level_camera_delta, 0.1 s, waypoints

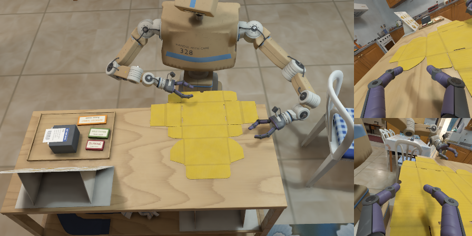R 24 1277 1100, 94 32 -11, -6 -15 -99, 51, tips 0 -37 146, 0 31 146. L 321 1267 825, -92 25 -31, -22 35 91, 51, tips 0 38 146, 0 -30 146. Base. Camera 2163, -3 81 59, 100 4 0

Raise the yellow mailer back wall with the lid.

R517508526501500499504t500501501i500505501 L503510484508496506498t500498500i500494501 B500500500
